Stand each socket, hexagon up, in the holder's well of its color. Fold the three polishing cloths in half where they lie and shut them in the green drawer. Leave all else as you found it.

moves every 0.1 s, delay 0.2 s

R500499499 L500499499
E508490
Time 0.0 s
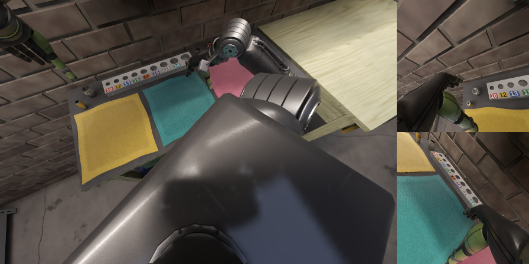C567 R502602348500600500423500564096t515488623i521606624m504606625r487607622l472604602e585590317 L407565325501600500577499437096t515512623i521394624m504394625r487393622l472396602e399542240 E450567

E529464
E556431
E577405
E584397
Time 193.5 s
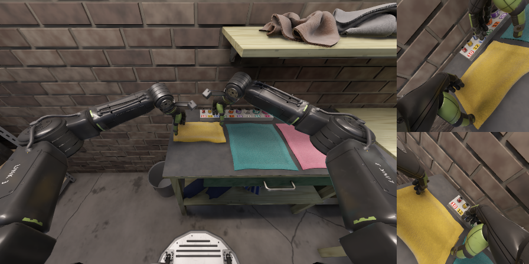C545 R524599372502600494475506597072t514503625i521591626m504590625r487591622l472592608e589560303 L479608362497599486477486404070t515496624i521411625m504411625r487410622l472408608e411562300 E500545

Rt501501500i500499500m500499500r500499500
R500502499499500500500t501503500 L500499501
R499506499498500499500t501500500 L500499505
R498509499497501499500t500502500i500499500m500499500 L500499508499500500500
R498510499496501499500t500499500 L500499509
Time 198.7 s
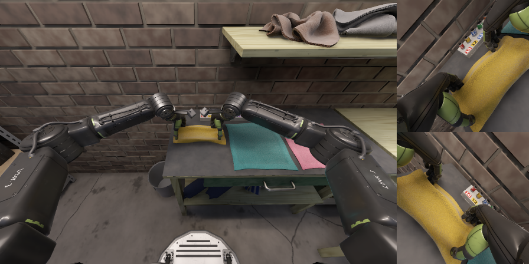C545 R522613362502600491475509596074t515502624i521591625m504591625r487592622l472592608e592568301 L479614362498600491477491403072t515497624i521410625m504410625r487408622l472408608e409566299 E500545

R501500497t500498500m500504500r500501500l500502499 L499499497t500502500i500496500m500495501r500499500l500498499
R501500497t500495500i500506500m501508500r500504500l500504498 L499499497t500505500i500493500m500492501r500496500l500497499
R501500497i500504500m501506500r500502500l500501499 L499500497t500502500l501500500
Rt501493500i500506500m500509500r500505500l500504498 L500500497t500504500i500493499m499493500r500495500l500497499
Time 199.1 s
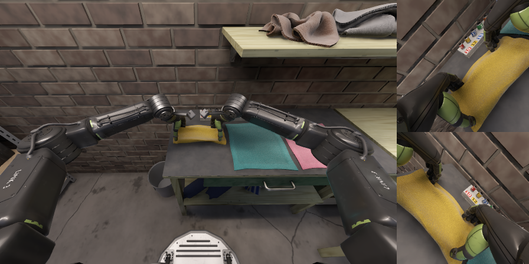C545 R522613361502600492475509597080t515500624i521595625m504595625r487594622l473596607e593569301 L479614361498600492477492403081t515500624i521405625m504405625r487405622l472404606e408566298 E500545

R500499498 L500499498t500503500i500494499m499493499l500497499
R500499497t500494499i500505499m500509499r500505500l500504499 L500499498t500504500i500494499m499492499r500496500l500496498
R501500497i500504499m500510499r501504499l500503499 L499499498t500503500i500498500r500497500l500497499
R501500497t500498500i500504499m500509499r501504499l500502499 L499499497t500504500m500494500r500496500l500496498
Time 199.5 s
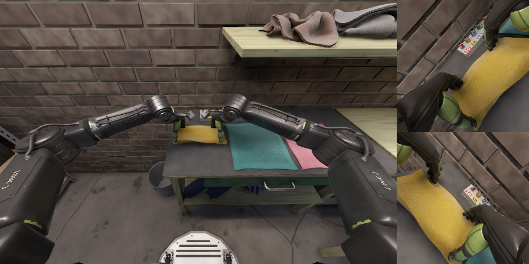C545 R523613360502600492475509597094t515493624i521602625m504600626r487599622l472599605e594569300 L479614360498600492477492403092t515505624i521397625m504399626r487401622l472401605e408566298 E500545

Ri500502499 L499499497i500502501
R500499498t500501500i500499500m500505499r500501500 Li500502501
Ri500498501m500502500 Lm500499500
Ri500499500m500499500 Li500502501m500501500
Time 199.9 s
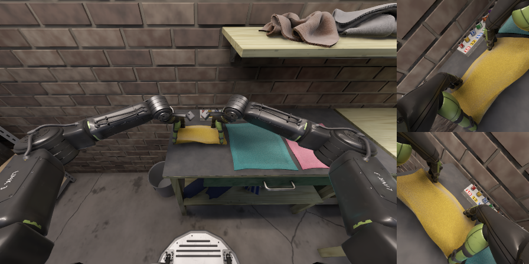C545 R523613359502600492475509597096t515490624i521606624m504608625r488604621l472602604e594569300 L478614359498600492477492403096t515509624i521395624m504393625r487396622l472398603e407566298 E500545

Rm500498500
Ri500498500m500496500r500499500 Lm501502500
R500495499t500501501i500498501m500495501 L500495498
R500490499m500494501 L500490498m501503500
